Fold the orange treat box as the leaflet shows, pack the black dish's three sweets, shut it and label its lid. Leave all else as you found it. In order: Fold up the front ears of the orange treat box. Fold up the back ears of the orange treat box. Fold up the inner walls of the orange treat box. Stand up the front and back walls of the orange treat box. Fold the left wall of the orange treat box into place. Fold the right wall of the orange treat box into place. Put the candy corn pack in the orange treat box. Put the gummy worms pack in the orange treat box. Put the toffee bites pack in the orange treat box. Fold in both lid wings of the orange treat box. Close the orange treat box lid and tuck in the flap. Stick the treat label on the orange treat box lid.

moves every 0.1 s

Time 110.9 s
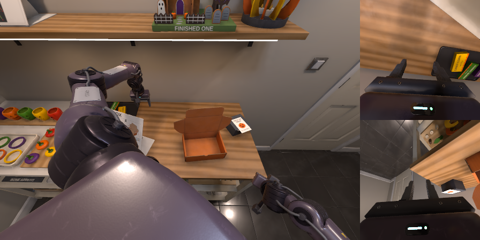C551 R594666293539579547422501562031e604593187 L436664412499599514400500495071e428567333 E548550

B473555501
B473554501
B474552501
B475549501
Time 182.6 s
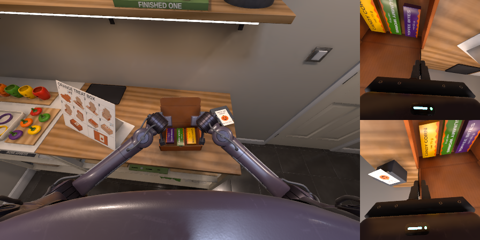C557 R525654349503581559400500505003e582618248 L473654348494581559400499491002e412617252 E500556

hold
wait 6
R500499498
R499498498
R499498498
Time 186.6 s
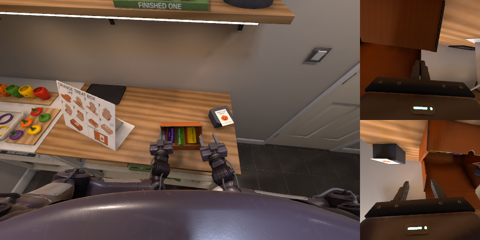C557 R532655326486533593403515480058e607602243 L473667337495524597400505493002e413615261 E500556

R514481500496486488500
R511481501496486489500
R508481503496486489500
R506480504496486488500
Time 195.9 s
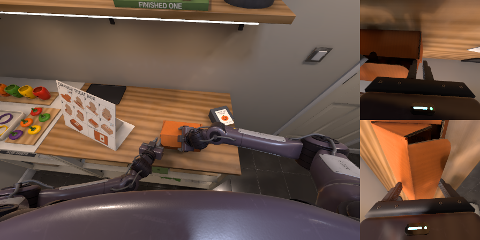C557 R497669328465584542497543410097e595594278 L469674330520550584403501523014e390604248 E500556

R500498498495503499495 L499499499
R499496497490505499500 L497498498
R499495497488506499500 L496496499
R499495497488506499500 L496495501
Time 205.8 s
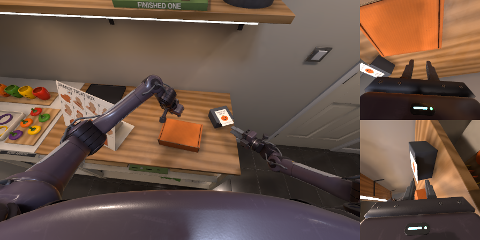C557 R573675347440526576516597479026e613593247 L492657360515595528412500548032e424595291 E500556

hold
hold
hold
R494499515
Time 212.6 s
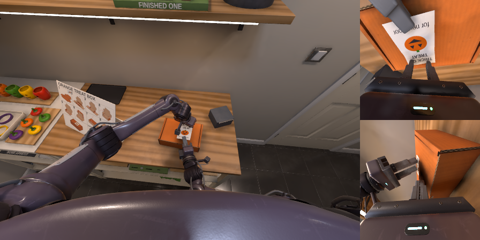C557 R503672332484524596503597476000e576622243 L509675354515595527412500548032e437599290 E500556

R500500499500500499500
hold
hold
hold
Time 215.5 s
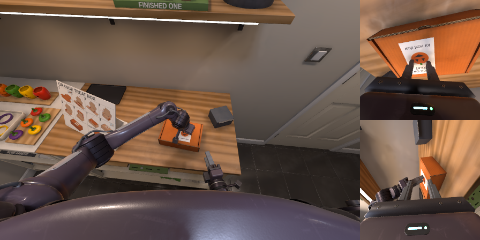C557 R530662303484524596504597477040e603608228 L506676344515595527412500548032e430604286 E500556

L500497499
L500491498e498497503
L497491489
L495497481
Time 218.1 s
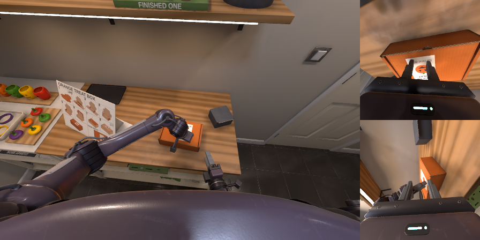C557 R530662304484524596504597477040e603608228 L504676333514595527412500548033e424606281 E500556

L491489502500497499537
L481476505500493499500e490496501
L470474509500489500500
L461480510500486500500
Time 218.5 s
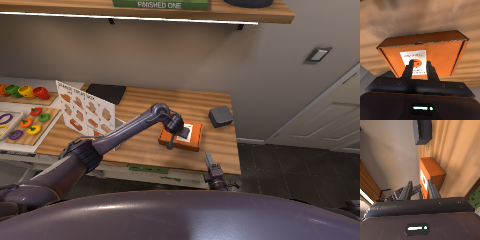C557 R530662303484524596504597476040e602607227 L496668335512595528408500539032e420605280 E500556

L456484510500485500500
L456485510500485500500
L457486511500485500500e481491498
R500500499 L457486511500485500500e477482504
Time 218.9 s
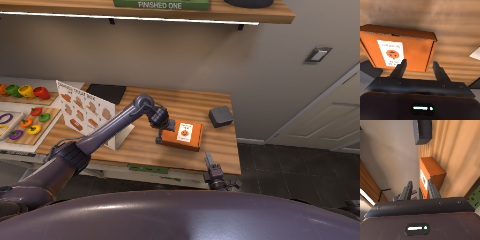C557 R530662303484524596504597477040e603607228 L477662340506595530401500517070e411603278 E500556

L457485512500485500500e474473509
L460486510500486500500e475471509
L475491505500491500500e485481506
L491497501
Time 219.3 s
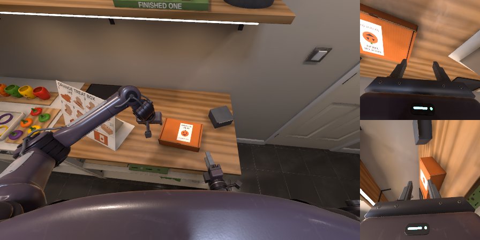C557 R530662303484524596504597477040e603608227 L462657345500595531400501498070e401593281 E500556

L500499499
hold
hold
hold
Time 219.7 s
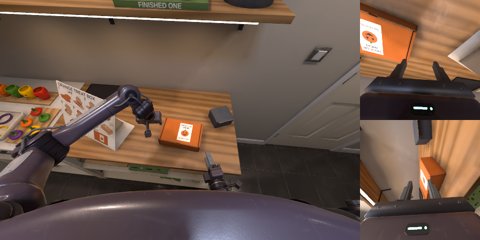C557 R530662303484524596504597476040e603607227 L462657345500595531400501497070e401592281 E500556

hold
hold
hold
hold
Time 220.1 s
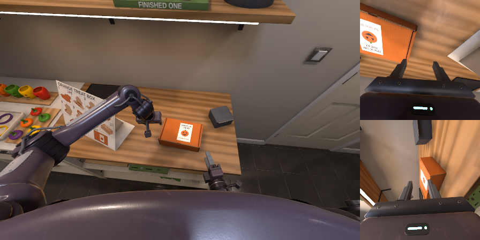C557 R530662303484524596504597476040e603607227 L462657345500595531400500498070e401592281 E500556

hold
hold
hold
hold
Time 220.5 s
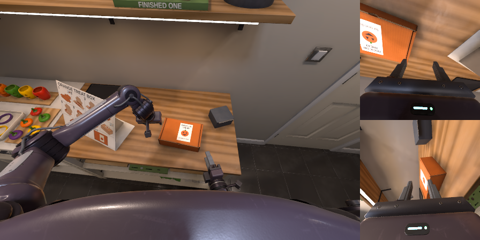C557 R530662303484524596504597476040e603607227 L462657345500595531400500498070e401592281 E500556

done
